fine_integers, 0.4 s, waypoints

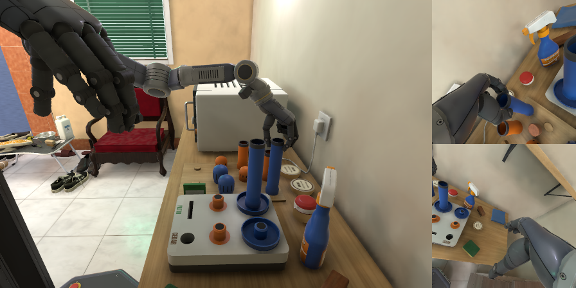R 290 -270 412, 0 0 -100, 90 -44 0, 96, tips 15 -12 123, 21 106 124, 4 106 125, -13 107 122, -28 104 102. L 694 46 185, 0 0 -100, -82 58 -1, 32, tips 15 -22 124, 24 -68 125, 7 -69 125, -10 -40 65, -21 -39 59. Base. Camera 384 -543 488, 18 89 -43, 98 -20 0
28971,-27009,41249,-26604,-16629,-27,9600,1494,-1208,12305,2111,10567,12423,395,10634,12532,-1255,10671,12162,-2815,10437,10222,69424,4642,18493,-14459,27869,-82,3162,1497,-2196,12441,2375,-6824,12548,653,-6892,12507,-985,-4026,6483,-2119,-3904,5881,0,0,0

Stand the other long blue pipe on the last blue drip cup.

28985,-27004,41256,-26608,-16634,-24,9600,1492,-1200,12307,2112,10562,12425,393,10631,12533,-1256,10666,12164,-2816,10434,10224,69529,4380,21138,-14462,27877,-85,1571,1697,-4796,11641,2159,-5434,12140,608,-5658,12076,-982,-4022,6050,-2008,-4008,5450,0,6,-1
